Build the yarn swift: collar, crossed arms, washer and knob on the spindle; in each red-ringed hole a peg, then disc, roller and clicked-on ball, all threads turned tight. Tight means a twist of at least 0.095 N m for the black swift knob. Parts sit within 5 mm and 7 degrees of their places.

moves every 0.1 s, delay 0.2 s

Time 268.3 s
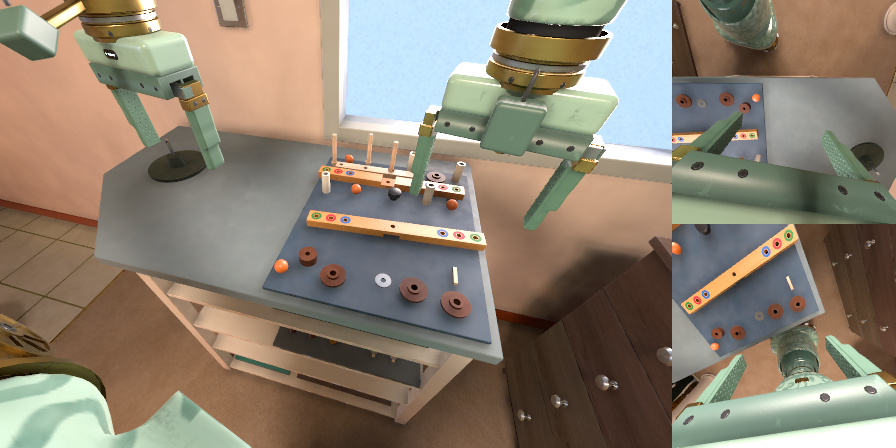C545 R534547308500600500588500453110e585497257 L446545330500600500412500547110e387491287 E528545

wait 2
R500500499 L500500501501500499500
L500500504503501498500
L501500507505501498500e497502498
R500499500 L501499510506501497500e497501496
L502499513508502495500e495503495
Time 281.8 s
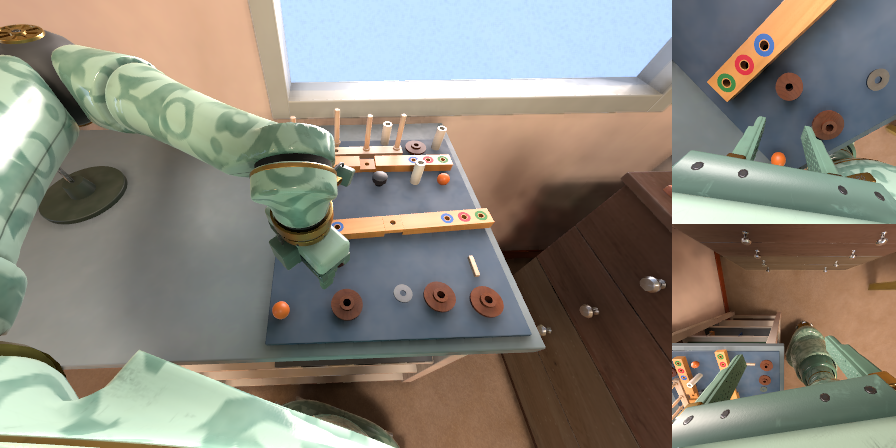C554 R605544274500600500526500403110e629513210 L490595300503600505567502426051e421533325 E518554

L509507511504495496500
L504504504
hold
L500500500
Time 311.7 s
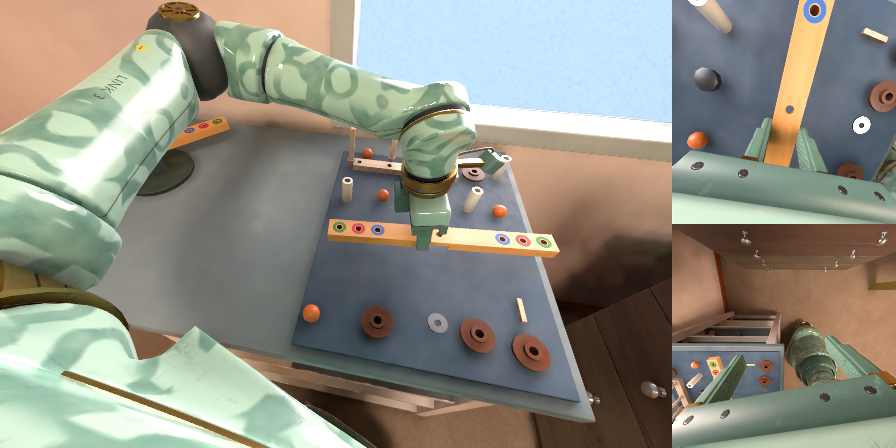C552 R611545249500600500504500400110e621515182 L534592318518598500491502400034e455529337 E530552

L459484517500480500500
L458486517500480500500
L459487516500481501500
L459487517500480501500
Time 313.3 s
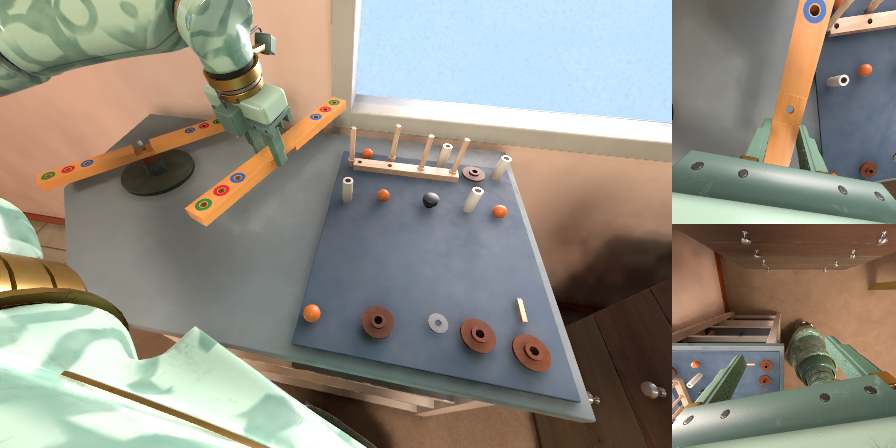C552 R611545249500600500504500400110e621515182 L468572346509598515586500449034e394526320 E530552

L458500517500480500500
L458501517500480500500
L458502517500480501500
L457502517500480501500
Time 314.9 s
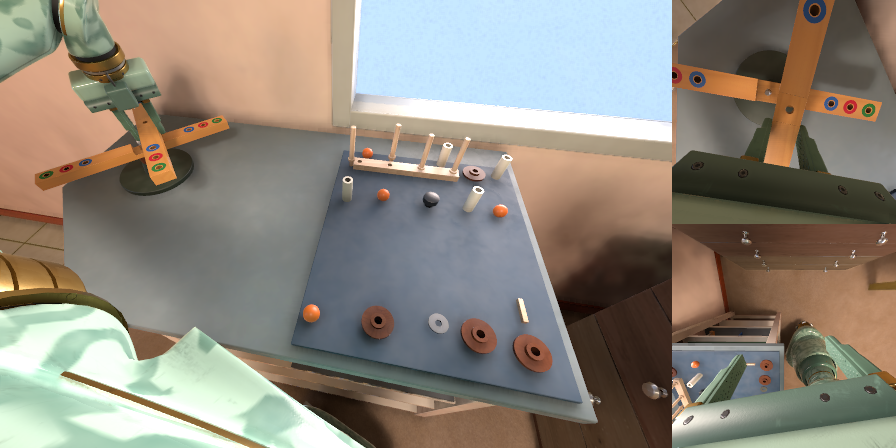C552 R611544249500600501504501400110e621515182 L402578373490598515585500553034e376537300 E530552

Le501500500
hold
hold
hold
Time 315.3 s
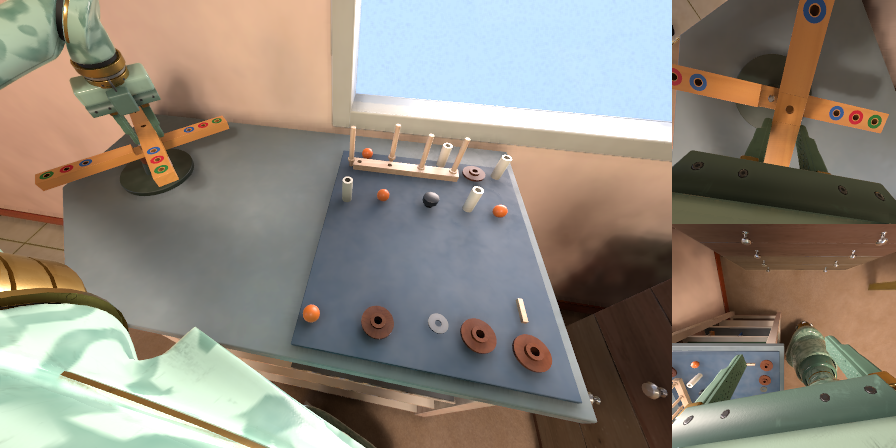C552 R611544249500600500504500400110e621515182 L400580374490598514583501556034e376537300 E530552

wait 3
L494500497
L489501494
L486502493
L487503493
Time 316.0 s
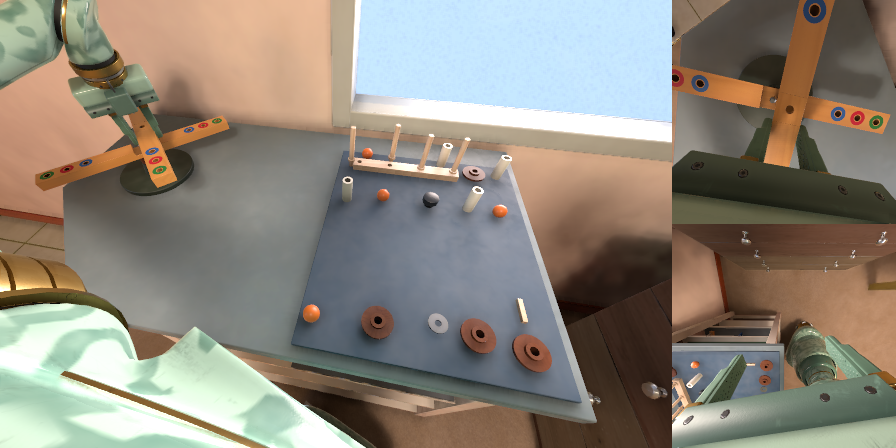C552 R611544249500600500504500400110e621515182 L399580373489598514583501556034e375537299 E530552

L491506496
L496508498500499500500
hold
hold
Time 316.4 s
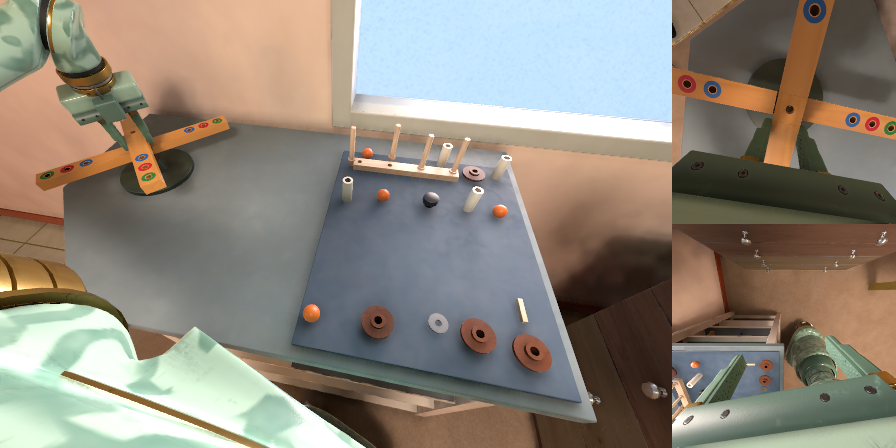C552 R611544249500600500504500400110e621515182 L394582371490598514583501556034e373539295 E530552

hold
L500500500
L500502500
L500504500
L500504499
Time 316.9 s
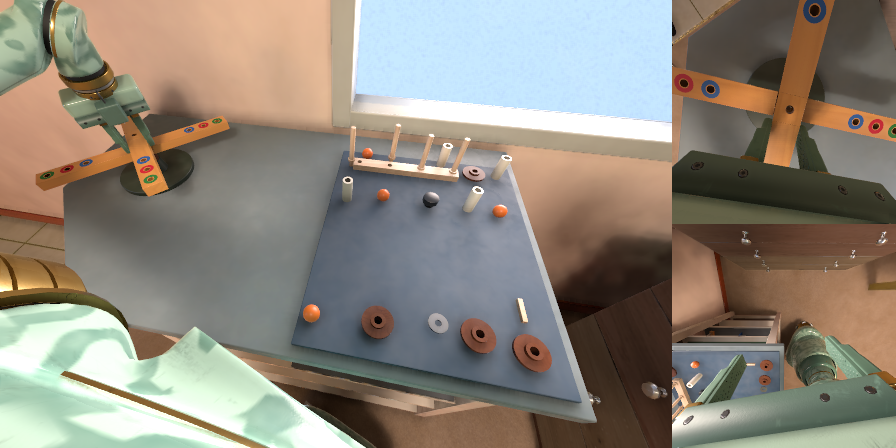C552 R611544249500600500504500400110e621515182 L394583371490598514583501556034e373539295 E530552

L500504499e500504498
L500504500e501504499
L500504500
L500502500
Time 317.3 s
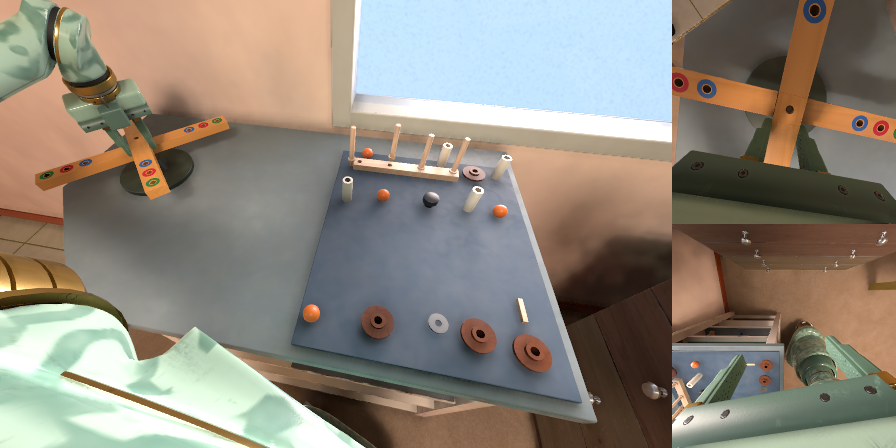C552 R611544249500600500504500400110e621514182 L394585371490598514583501556034e373539295 E530552

L500501499
hold
hold
L500505500
L500510500
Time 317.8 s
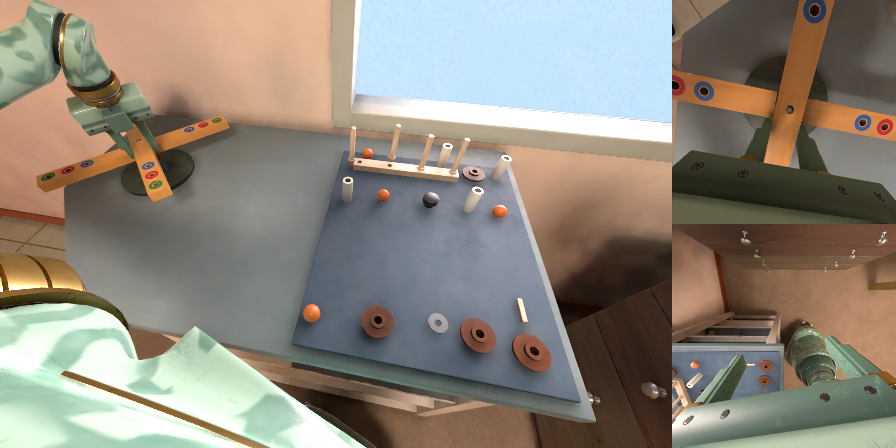C552 R611545249500600500504500400110e621515182 L394587371489598514583501556034e373540295 E530552

L500511500500500500500
L499508500499500500513
L500502500500500500500
hold
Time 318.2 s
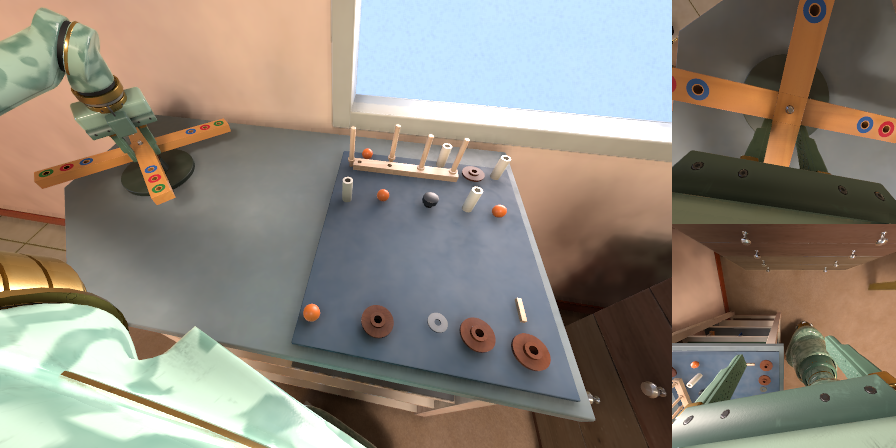C552 R611545249500600500504500400110e621515182 L394589371489598515583501556034e373541295 E530552

hold
hold
hold
L501488499500501500500
L505478497500502500497
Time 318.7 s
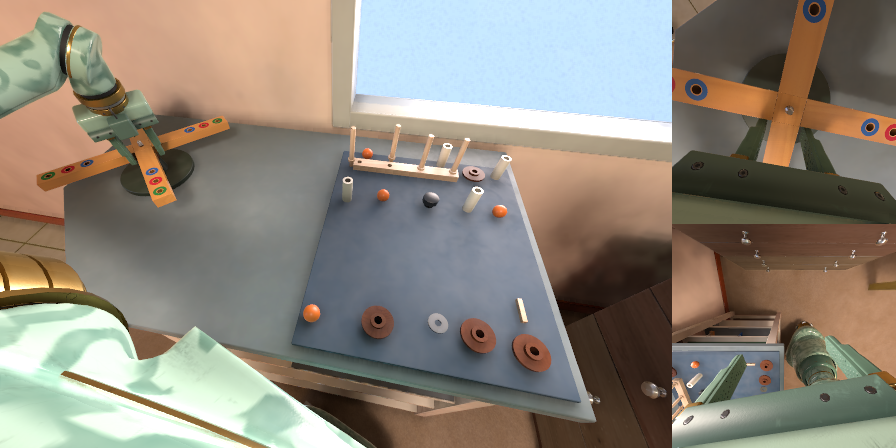C552 R611545249500600500504500400110e621515182 L394590371489598515583501556047e373541295 E530552

L519477491499507500500
L535483484498513500500
L546491479498517501500
L551499477498518501500
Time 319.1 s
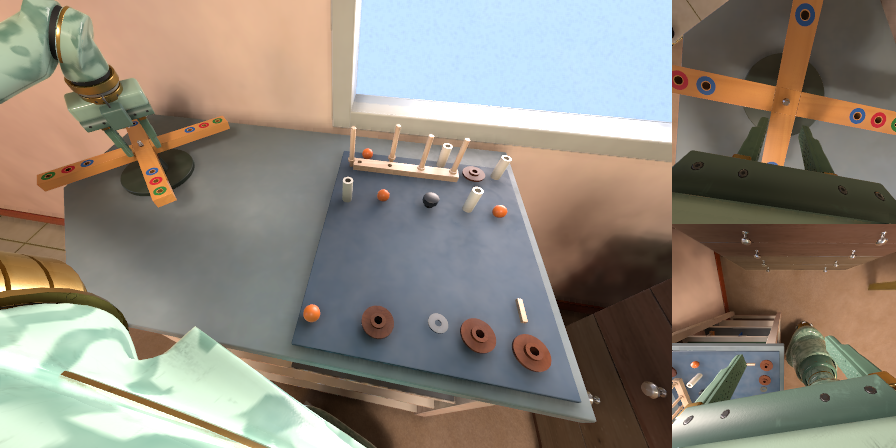C552 R611545249500600500504500400110e622515182 L398583370490598515585501553044e373540295 E530552

L552504476498518500500
L552505476498518500500
L552505475498519500500
L552505475498519500500
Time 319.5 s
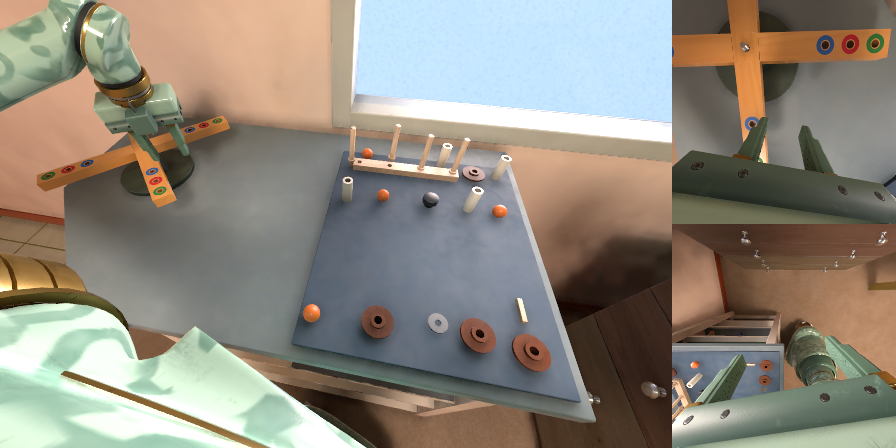C552 R611545249500600500504500400110e621515182 L418582360492599515595503530044e374538297 E530552

L552505474498519500500
L552505474498519500500
Re500501500 L552505473497519500500e522486528
L551504472498518500500
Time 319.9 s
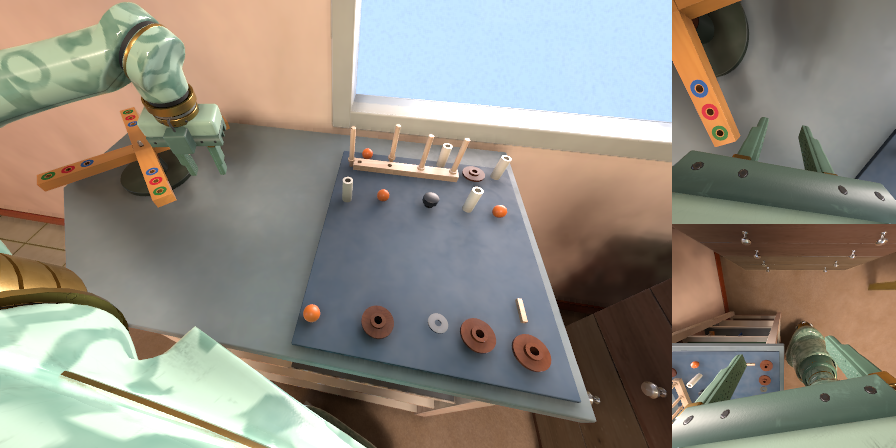C552 R611545249500600500504500400110e621515182 L439584350495599514600505504044e379535305 E530552

L550503472498518500500
L550505471498518500500
L549505471498518500500
L549505469498519500500e547488530
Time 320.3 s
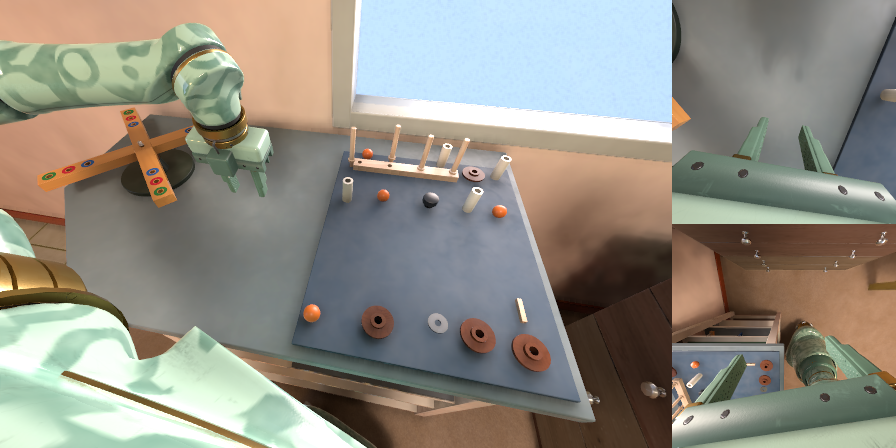C552 R611545250500600500504500400110e622515182 L457586340497599513598506481044e390530317 E530552

Re499497499 L549505469498519500500e550488528
L549505469498518500500
L549504468497518500500
L548505467497518500500
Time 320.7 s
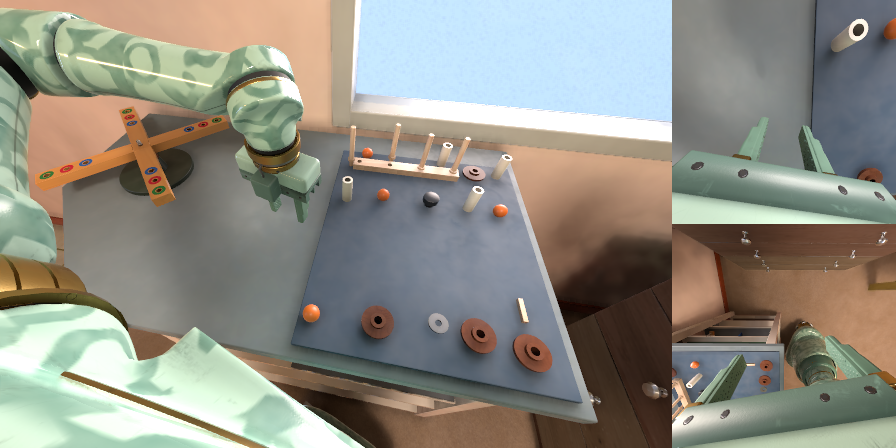C552 R611544249500600500504500400110e621514182 L477588327498599511589506455044e408524329 E530552

L548505468498518500500
L547505467498518500500
L547504466498518500500
L547505465498518500500
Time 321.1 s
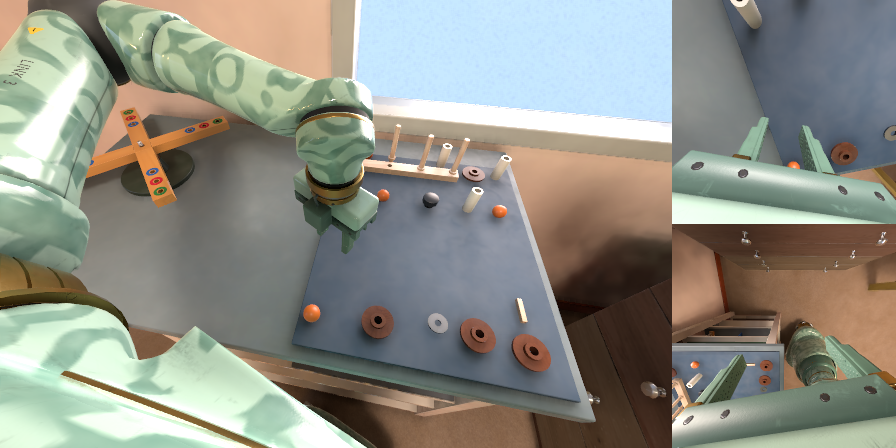C552 R611545250500600500504500400110e621514182 L499591313499600507573505431044e433524337 E530552

L547505465498518499500
L546505465497518499500
L545504465497518500500
L543505468498517500500
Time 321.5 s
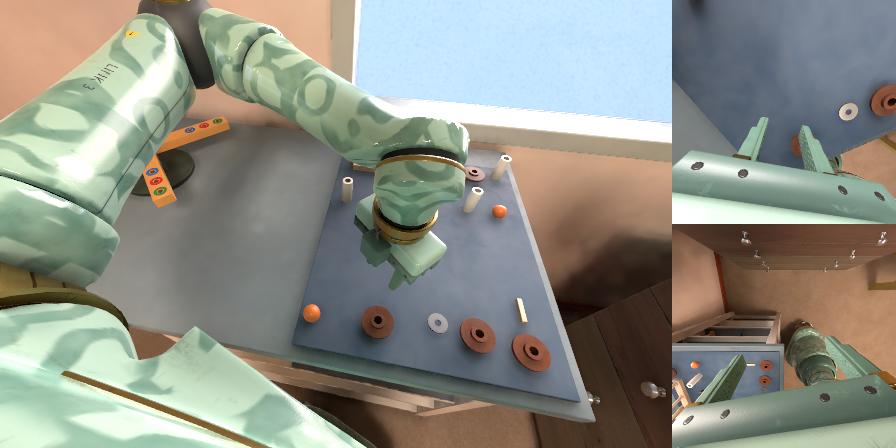C552 R611545250500600500504500400110e621514182 L518593298500600505552504415044e458525336 E530552

L533509475499513499500
L520512485499508499500
L509509494
L503504498
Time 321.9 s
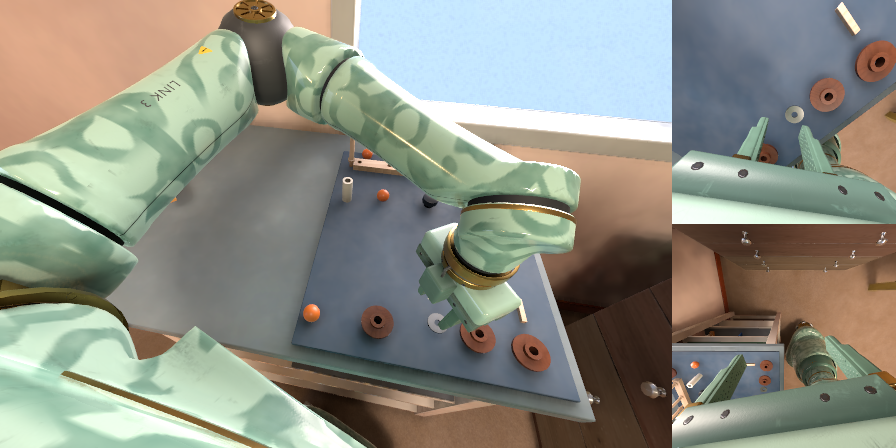C552 R611545250500600500504500400110e621514182 L535596286500600502531502405044e478527330 E530552

hold
hold
hold
hold
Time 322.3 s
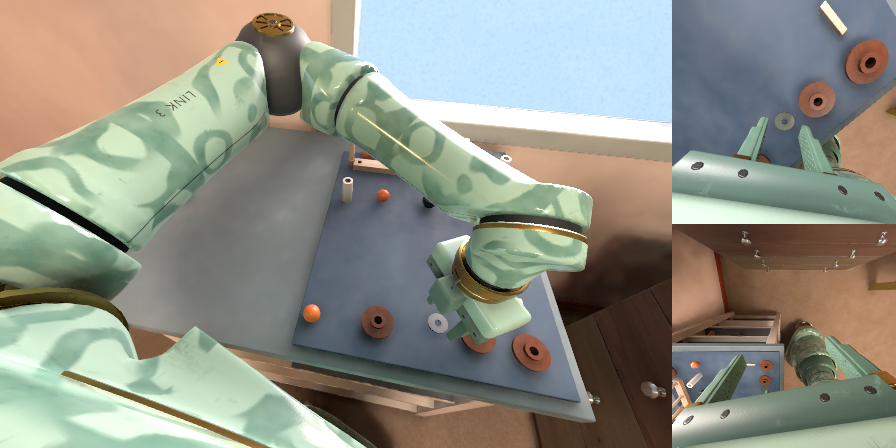C552 R611545250500600500504500400110e621514182 L537598284500600501529501404044e481529329 E530552

hold
L500505499
L500510499
L500512499
L499511499
L499507499
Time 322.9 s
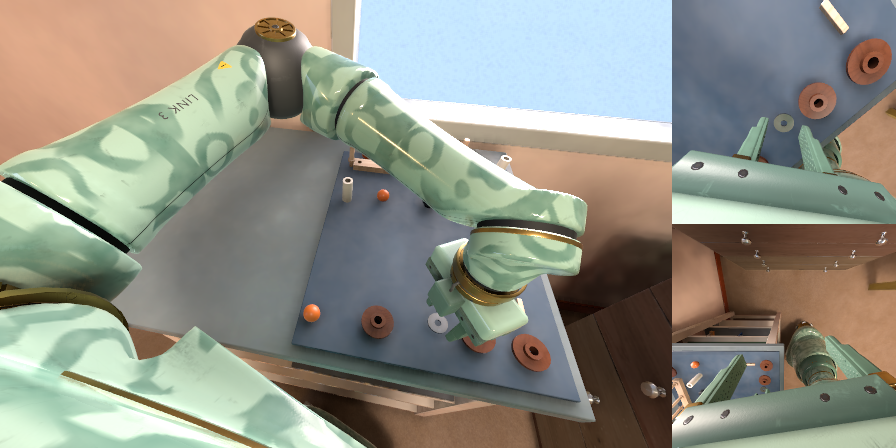C552 R611545250500600500504500400110e621514182 L537600284501600501529501404044e481530329 E530552

hold
hold
hold
L500500500
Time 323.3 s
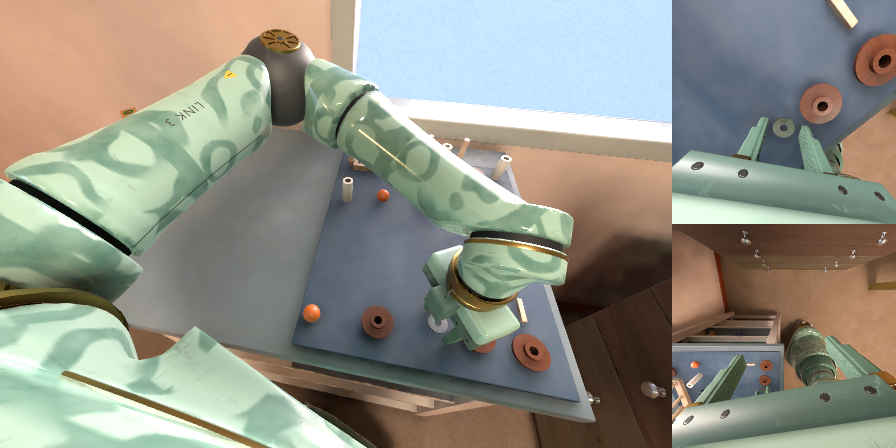C552 R611545250500600500504500400110e621514182 L537603284501600501529501404044e481532329 E530552

L500501500
L500503500
L500503499
L499502499
L499502500
L500500500
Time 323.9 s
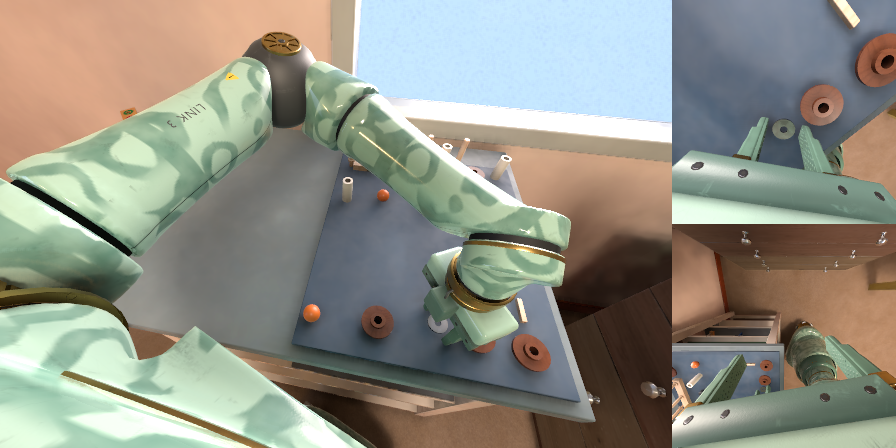C552 R611545250500600500504500400110e621514182 L537604284501600501529501404044e482533329 E530552

hold
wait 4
L499500500500500500474
hold
hold
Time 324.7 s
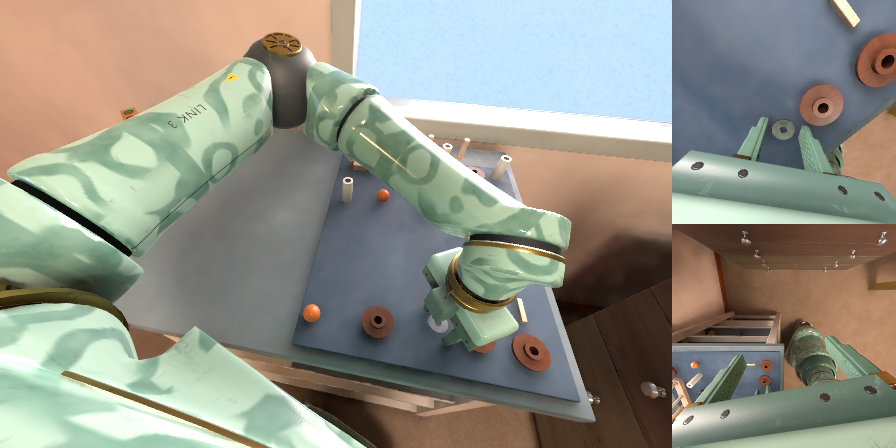C552 R611545250500600500504500400110e621514182 L537605284501600501529501404044e482533329 E530552

hold
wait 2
L497490501500499500500
L492481504500497500500
L477481514500492500500
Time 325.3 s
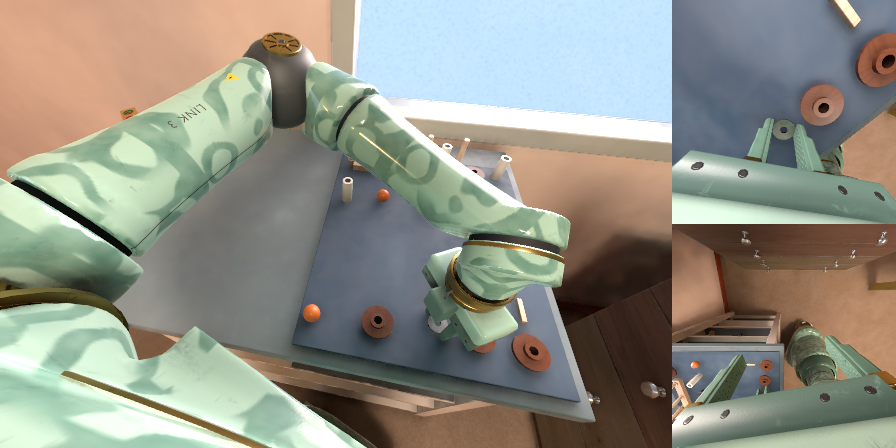C552 R611545250500600500504500400110e621514182 L537605284501600501529501404029e482533329 E530552

L462487524500486500500
L453492530500482500500
L452493531500481501500
L452493530500482501500
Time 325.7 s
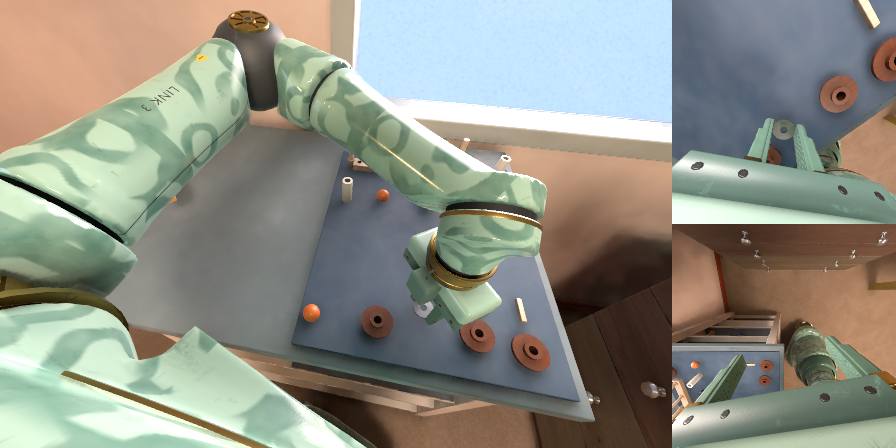C552 R611545250500600501504501400110e621514182 L529598289501600501539500408029e471529333 E530552

L451492530500482501500
L451493530500481501500
L451493531500481501500
L452493531500482501500
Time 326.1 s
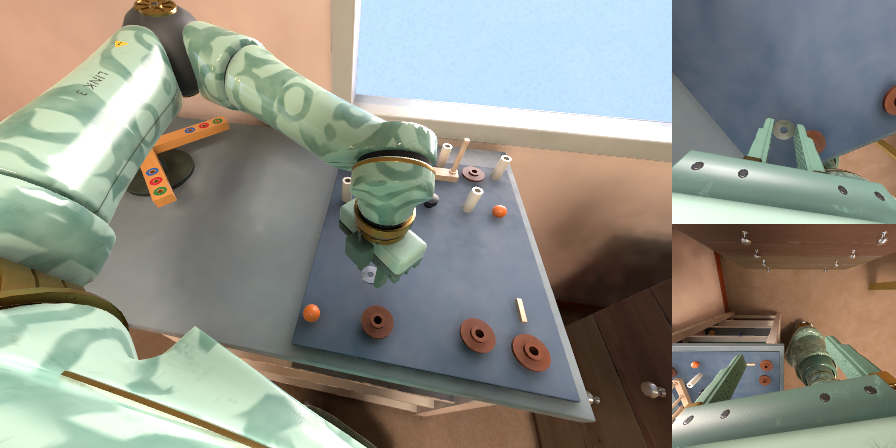C552 R611545250499600501504501400110e621514182 L509595302501600501562500421029e446528338 E530552

L452492530500482501500
L451492530500481501500
L451493530500481501500
L451493530500481500500
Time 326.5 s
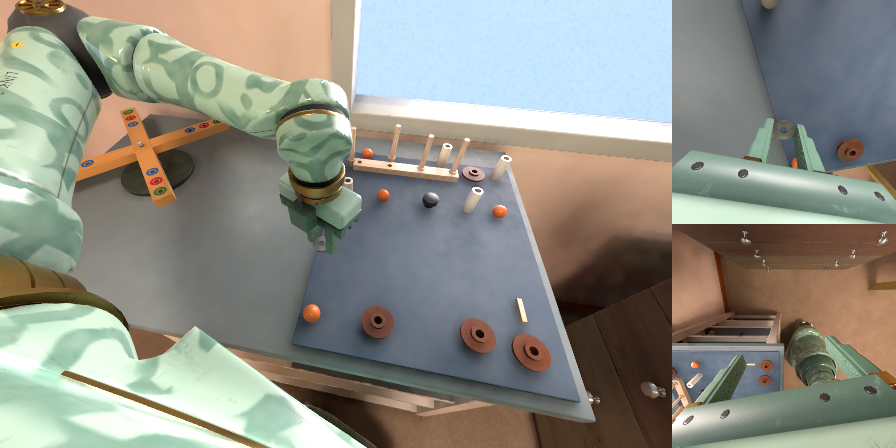C552 R611545250500600500504501400110e621514182 L489592315500600501580500441029e419527334 E530552

L452493530501482500500
L452493530501482501500
L451493530500482501500
L450493530500481501500
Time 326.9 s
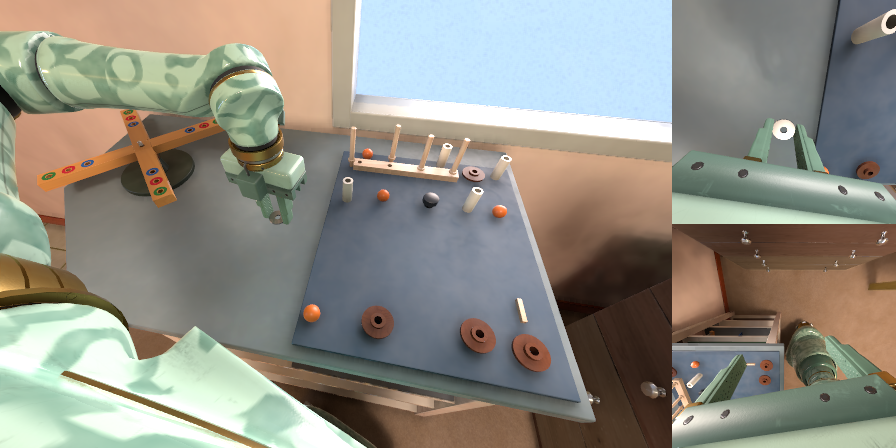C552 R611545250500600500504501400110e621514182 L470589328501600501593500464029e396530323 E530552

L451493530500481501500
L451493530500482501500
L451493531500482501500
L451493530500481501500
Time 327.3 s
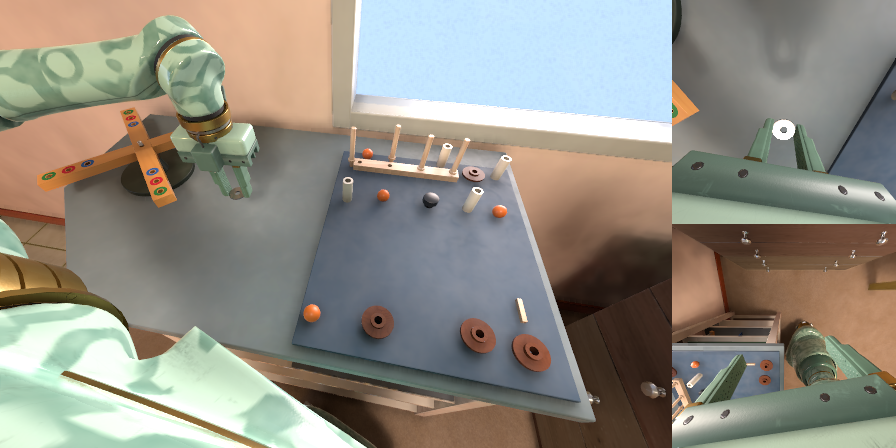C552 R611545250500600500504501400110e621514182 L450586340500600500599500490029e383533310 E530552

L450493530501481501500
L450493530501481500500
L450493530500481501500
L450493530500482501500
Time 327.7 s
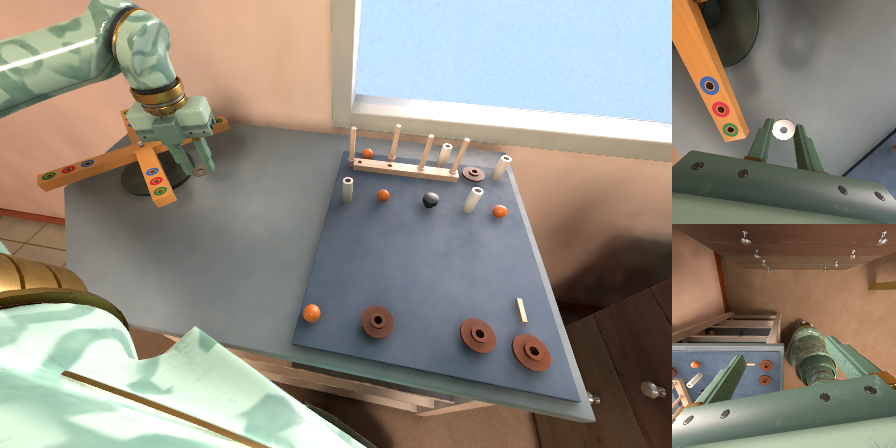C552 R611545250500600500504500400110e621514182 L430583353499600500599501516029e377536302 E530552

L450493530500482501500
L450492530501481501500
L453494528501482501500
L464500521501487501500
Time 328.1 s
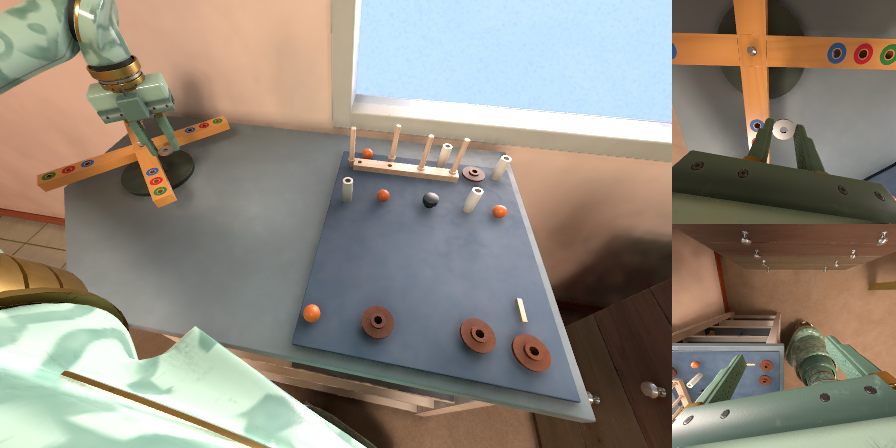C552 R611545250500600500504500400110e621514182 L412581364500600500592501538029e376536301 E530552

L478506513500491501500
L490506506
hold
L499500501
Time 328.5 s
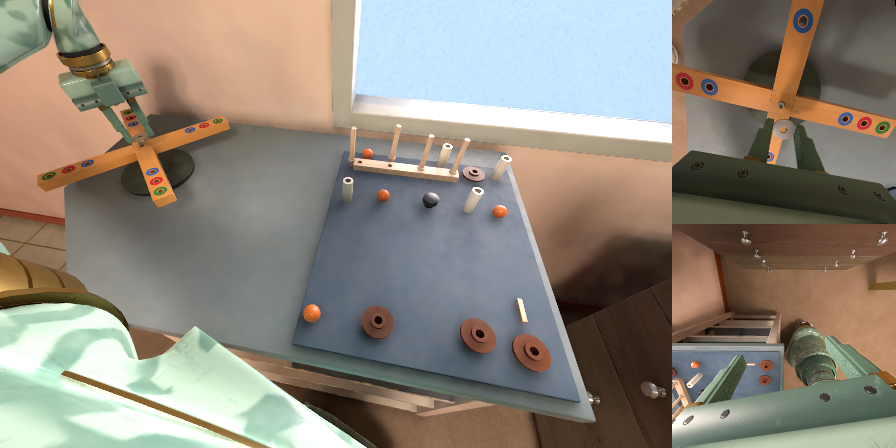C552 R611545250500600500504500400110e621514182 L395580374499600500581501559029e378535303 E530552

L499500500
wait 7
L500499500
hold
hold
L499499499
hold
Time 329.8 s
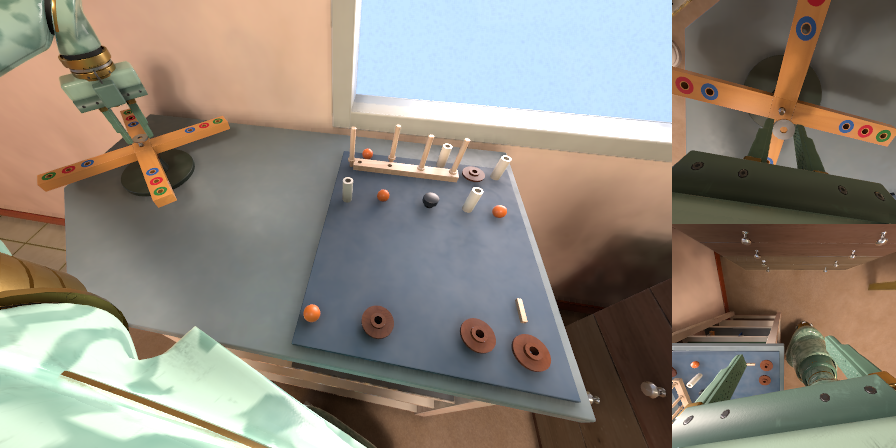C552 R611545250500600500504500400110e621514182 L394581375499600500580501559029e378535304 E530552

L499499500
L495500503
L491501505
L490504505
L493506504
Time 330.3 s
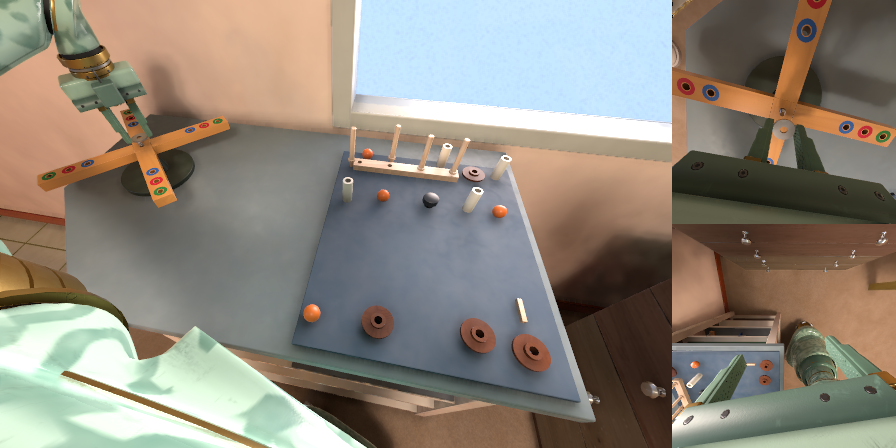C552 R611545250500600500504500400110e621514182 L393581375499600500580501560029e378535304 E530552

L496505502
L499502500501500500500
hold
hold
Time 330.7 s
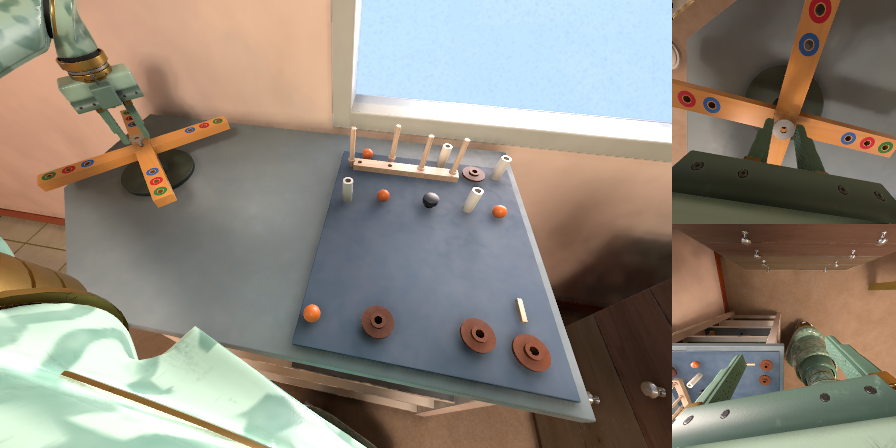C552 R611545250500600500504500400110e621514182 L390583377499600499580501559029e379535305 E530552

hold
hold
L501500500
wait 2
L500500499
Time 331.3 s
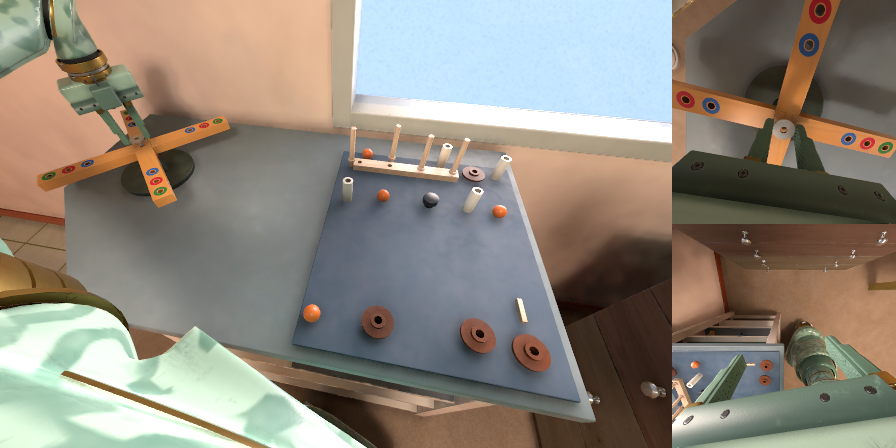C552 R611545250500600500504500400110e621514182 L390583377499600500580501559029e379535305 E530552

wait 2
L500501500
L499503500
L499505500
L499505500
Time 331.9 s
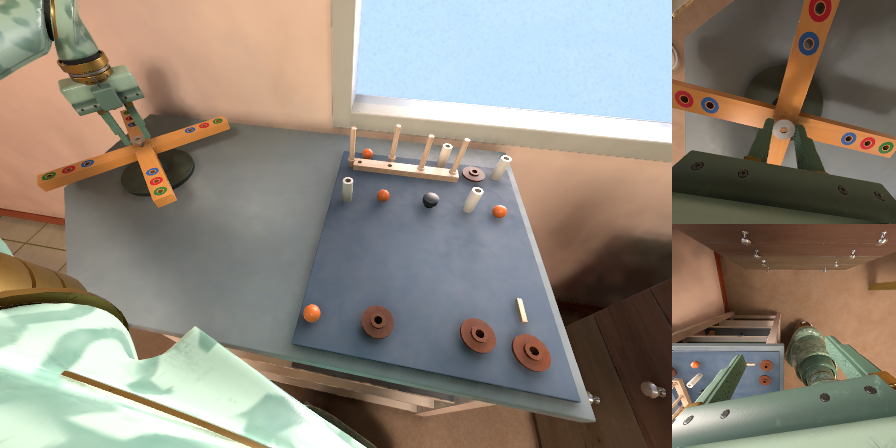C552 R611545250500600500504500400110e621514182 L391584377499600500580501559029e379535305 E530552

L500505500
L500505500
L500506499
L500505499
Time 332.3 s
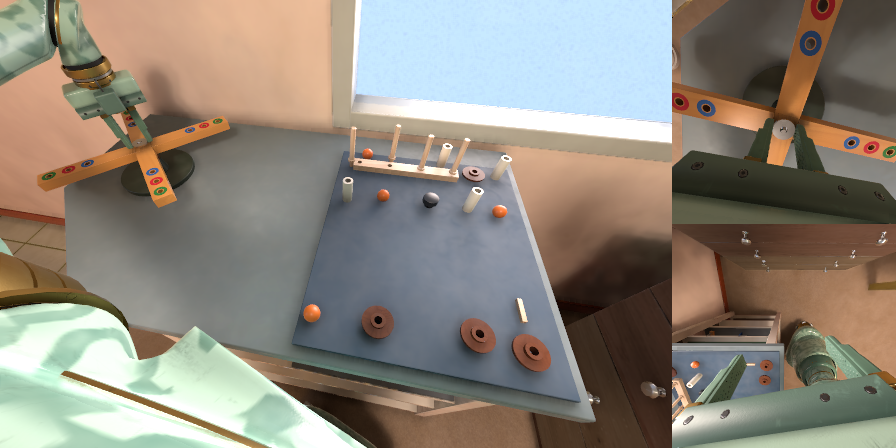C552 R611545250500600500504500400110e621514182 L390586377499600500580501559029e379535305 E530552

L500500500
hold
hold
hold
